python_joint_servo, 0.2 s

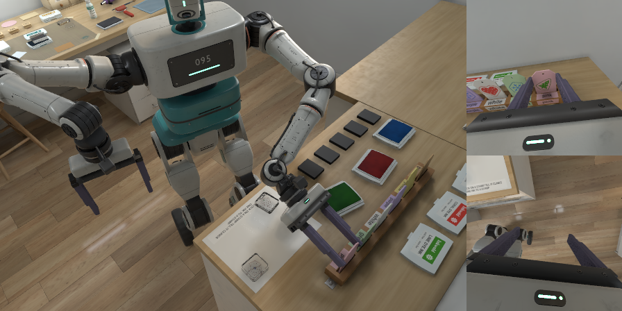R joints -21 119 28 116 -64 82 -143, 374 -345 167, 0 0 -100, 0 -100 0, 128. L joints 84 8 -106 69 19 -74 103, 734 90 80, 88 27 -39, 29 -96 0, 59. Torso joints 292. Base. Camera 974 -273 834, -64 26 -73, 45 89 -8
right.servo_j([-0.365, 2.073, 0.491, 2.025, -1.116, 1.437, -2.504])
right.gripper.move(0.128)
left.servo_j([1.458, 0.133, -1.854, 1.205, 0.340, -1.284, 1.801])
left.gripper.move(0.059)
torso.move(0.292)
base.move(0.000, 0.000, 0.000)

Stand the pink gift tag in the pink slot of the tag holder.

left.gripper.move(0.074)
